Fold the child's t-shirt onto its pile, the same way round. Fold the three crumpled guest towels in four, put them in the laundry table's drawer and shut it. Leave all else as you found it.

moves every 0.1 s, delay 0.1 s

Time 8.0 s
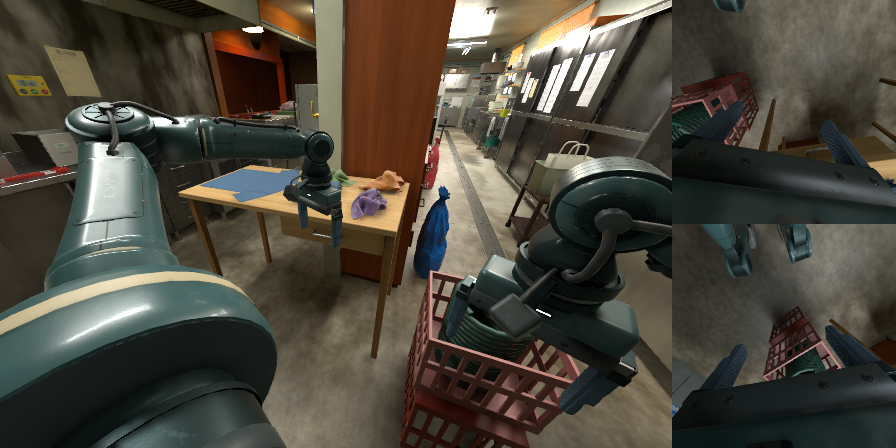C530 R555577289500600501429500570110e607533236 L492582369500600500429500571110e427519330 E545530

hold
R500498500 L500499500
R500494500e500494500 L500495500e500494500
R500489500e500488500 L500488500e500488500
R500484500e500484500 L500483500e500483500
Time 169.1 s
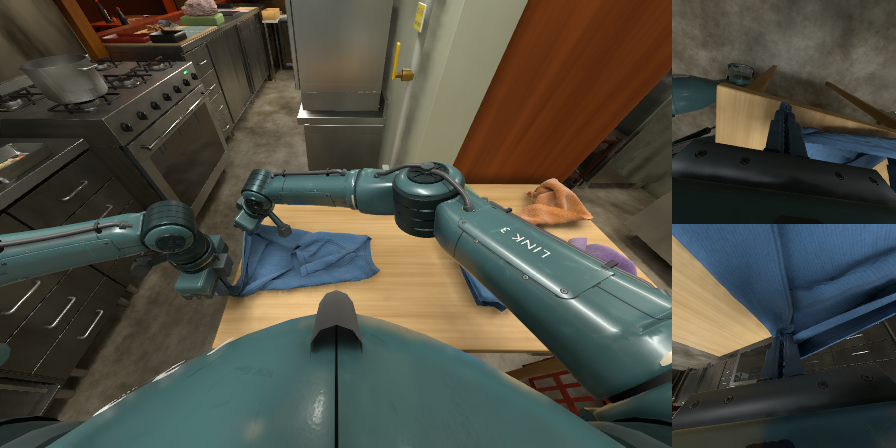C549 R444623351459585534460517410004e533558304 L440623301500600500496500600003e376556265 E500549

R494506499502498500500 L497505498500504500500
R497504499502499500500
R499502500 L500501499
hold
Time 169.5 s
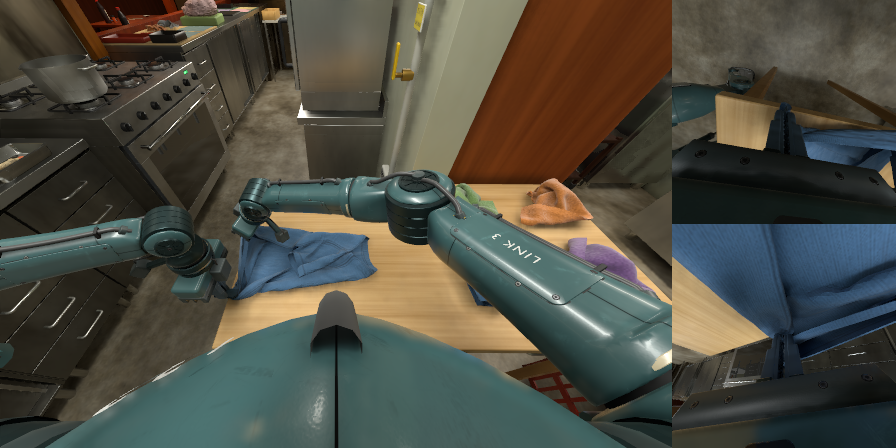C549 R441625350458584535462519410004e531559303 L439625301500600500500500600003e376556264 E500549

hold
hold
R499500501499500500510
R499500501499500500516
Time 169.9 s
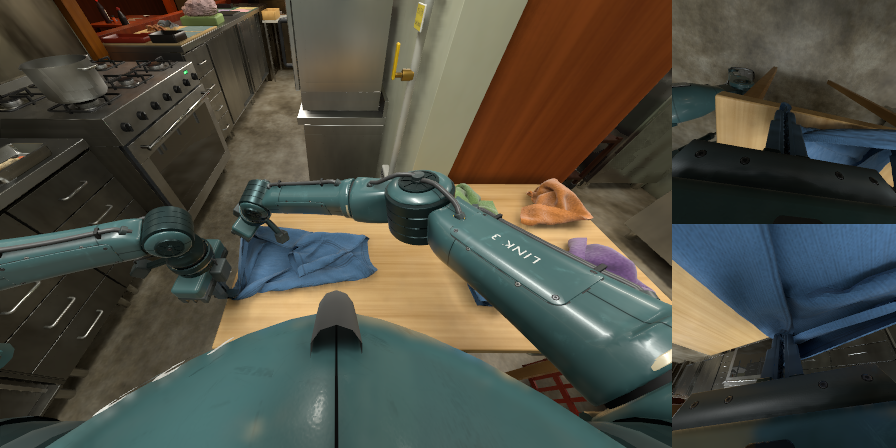C549 R441626350458584535462519409009e531560303 L439625301500600500500500600003e376556264 E500549

hold
R499500499500500500514
hold
R499500500500500500511
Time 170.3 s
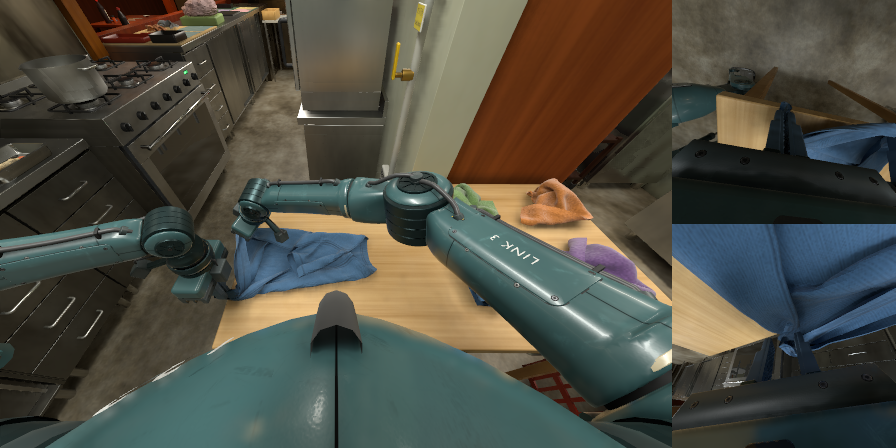C549 R441626350458584535462518409031e531560303 L439625301500600500500500600003e376556264 E500549

R499500500
R499498500
R500490500499500499500
R500481500498500497500
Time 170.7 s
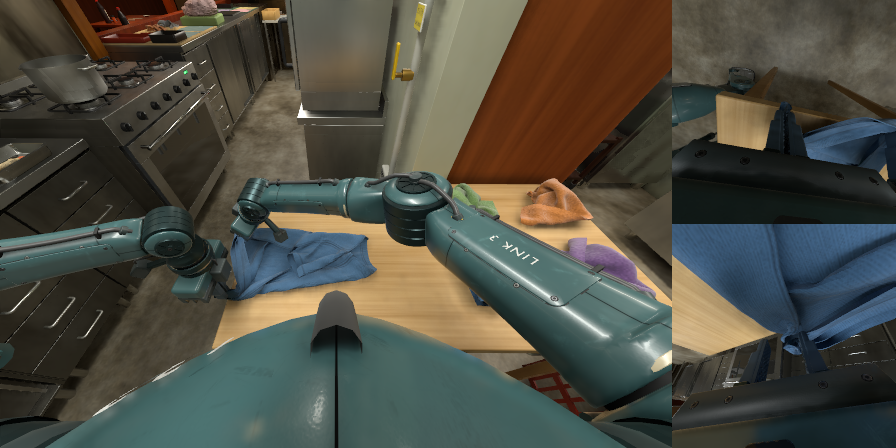C549 R441624350459584534462518409040e530559303 L439625301500600500500500600003e376556264 E500549

R501476500497500496500
R502476500497500497500
R503480500496502497500e498485501
R505484500495505497500
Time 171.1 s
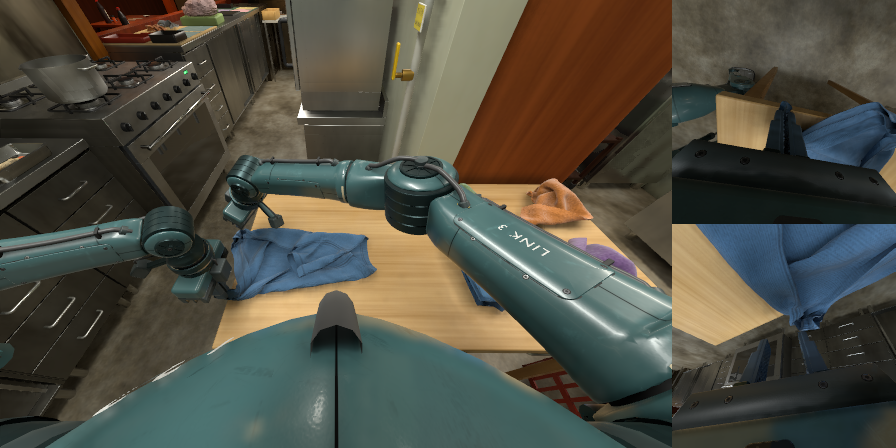C549 R442614350464588530461515409040e529552304 L439625301500600500500500600003e376556264 E500549

R509486499495508497500
R514488499495510498500
R521489499495511498500
R527489497494512498500
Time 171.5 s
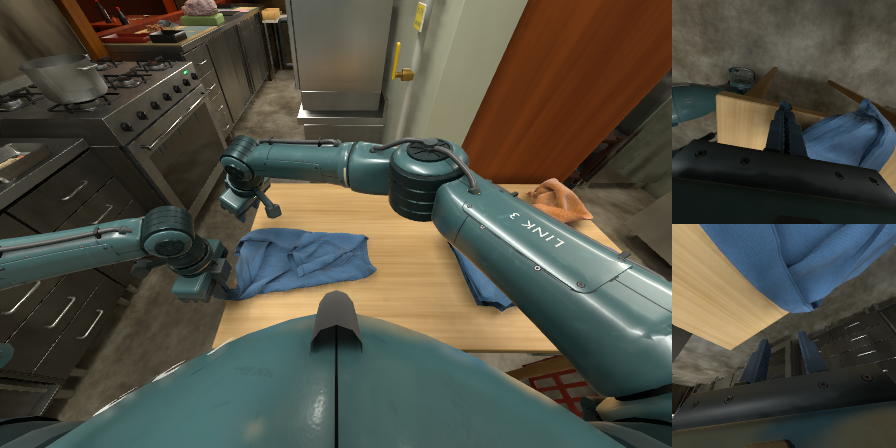C549 R448608350471591528449510414040e532548305 L439625301500600500500500600003e376556264 E500549

R533489496493513498500
R538490495493513498500e532486509
R543491494493513498500
R546492493493513498500
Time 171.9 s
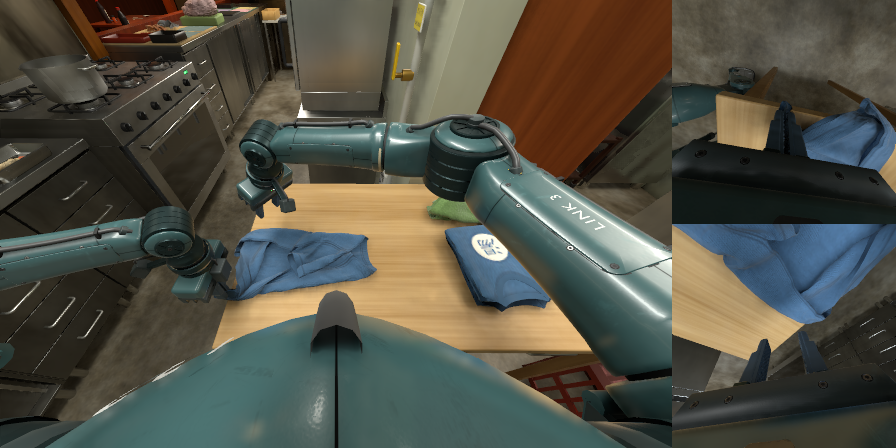C549 R464604348478595524433503426040e547543310 L439625301500600500500500600003e376556264 E500549

R548493493493514498500
R549495492492514497500e538492502
R548496492492514497500e538492499
R546498491493514498500e535494498
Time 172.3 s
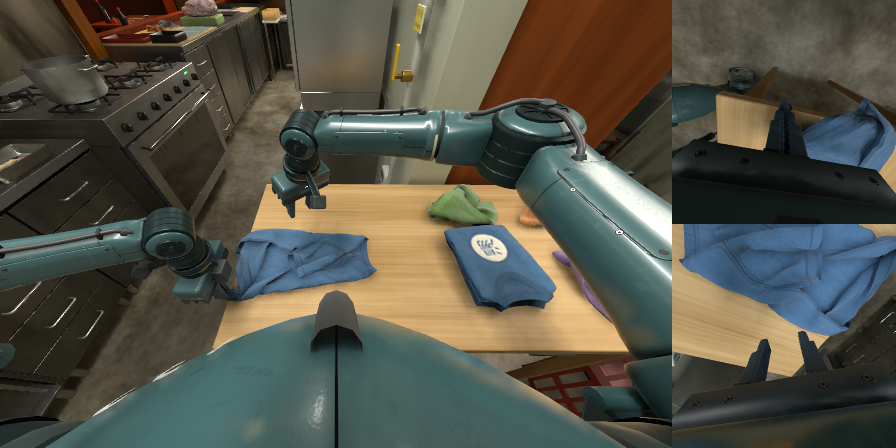C549 R485601344486597517419498441040e564539311 L439625301500600500500500600003e376556264 E500549

R543500491494513498500
R540499491495511498500
R539500489495510498500
R538500489496509498500
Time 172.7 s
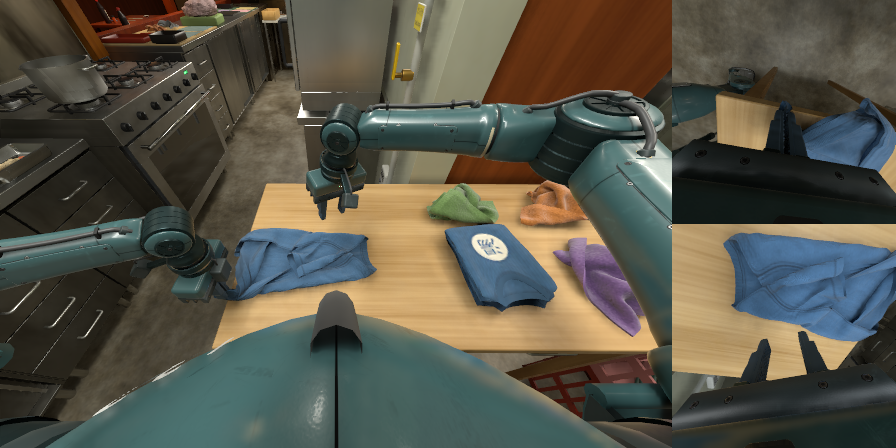C549 R504600340490599511410496457040e579538308 L439625301500600500500500600003e376556264 E500549

R537500488497509498500e530495490
R537500487497509498500
R536500486497509498500
R535500485497509498500
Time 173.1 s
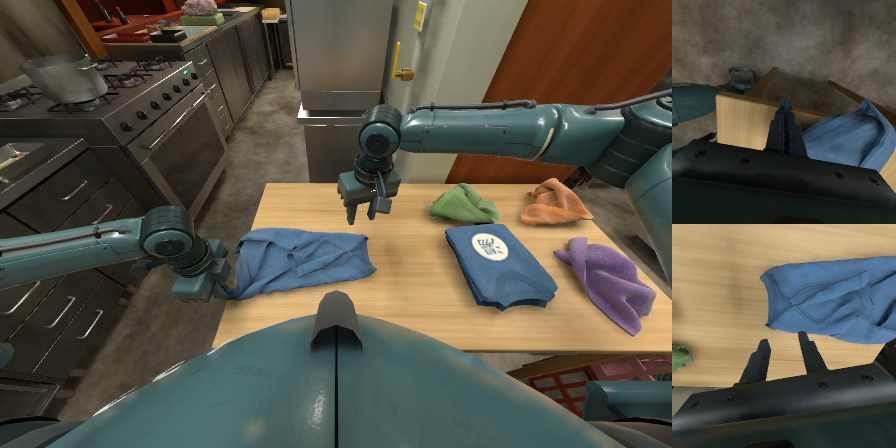C549 R520600334494600508405497470040e593536303 L439625301500600500500500600003e376556264 E500549

R534500485497509499500
R533500485497508499500
R532500485497508498500
R530500485497507498500e523496483
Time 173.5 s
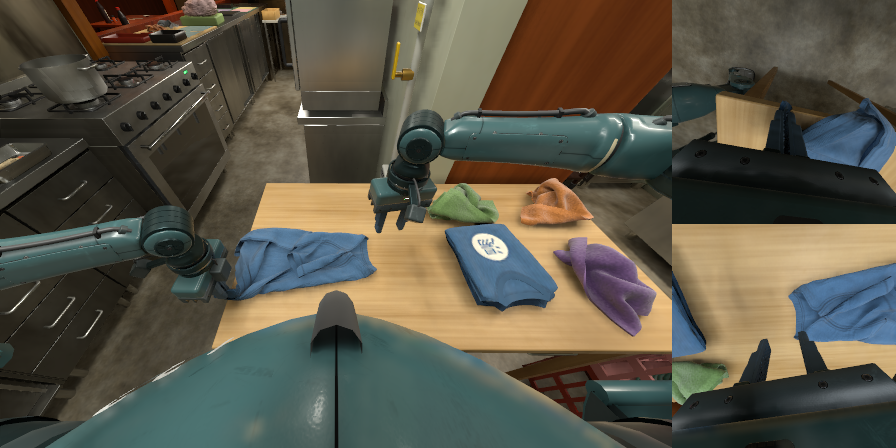C549 R535600328497600505401498483040e605537296 L439625301500600500500500600003e376556264 E500549

R528500486498507499500
R526500487498507499500
R524500487498506499500
R523500488498505499500
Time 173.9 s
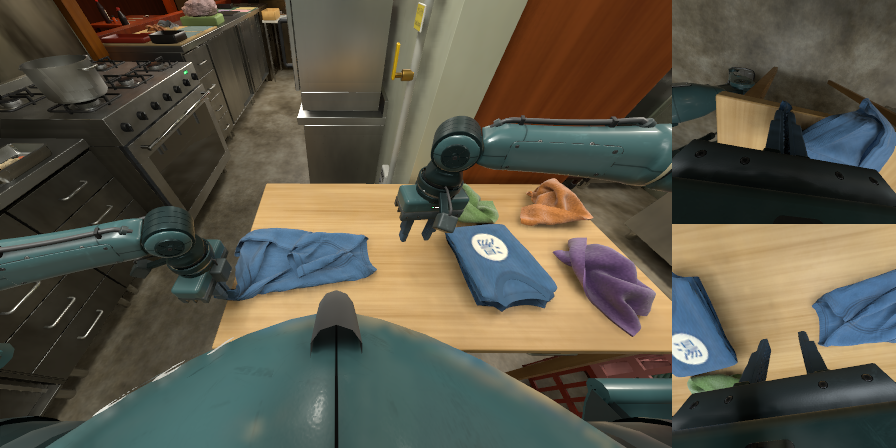C549 R547600321498600502400499494040e615536288 L439625301500600500500500600003e376556264 E500549

R521500489498505499500
R517500490498505499500
R509500494
hold
